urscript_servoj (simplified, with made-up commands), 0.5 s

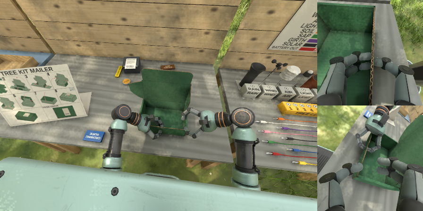R joints -4 8 124 62 -99 -5, 385 -75 133, 9 80 -59, 85 25 47, 29, tips 0 -24 129, 12 22 130, -12 22 130. L joints -7 -8 110 43 -99 9, 380 22 38, 2 -77 -63, -100 -2 -1, 0, tips 0 11 129, 12 -4 129, -12 -5 128. Torso joints 711. Base. Head 7 56. Camera 119 8 661, 55 7 -83, 12 -99 0
right: servoj([-0.0734, 0.1407, 2.1661, 1.0834, -1.7241, -0.0900])
right: rq_move(197)
right: set_thumb([0.000, -0.024, 0.129])
right: set_index([0.012, 0.022, 0.130])
right: set_middle([-0.012, 0.022, 0.130])
left: servoj([-0.1181, -0.1433, 1.9264, 0.7542, -1.7360, 0.1529])
left: rq_move(255)
left: set_thumb([0.000, 0.011, 0.129])
left: set_index([0.012, -0.004, 0.129])
left: set_middle([-0.012, -0.005, 0.128])
set_torso([0.711])
set_base([0.000, 0.000, 0.0000])
set_head([0.1200, 0.9803])

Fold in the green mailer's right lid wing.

right: servoj([-0.0848, -0.0635, 2.0417, 0.9758, -1.7810, 0.2840])
right: set_thumb([0.000, -0.023, 0.130])
right: set_middle([-0.012, 0.021, 0.130])
left: servoj([-0.1231, -0.1261, 1.8829, 0.7931, -1.7013, 0.1329])
left: set_thumb([0.000, -0.003, 0.120])
left: set_index([0.012, 0.006, 0.124])
left: set_middle([-0.012, 0.004, 0.124])
set_torso([0.710])
set_head([0.1181, 0.9800])
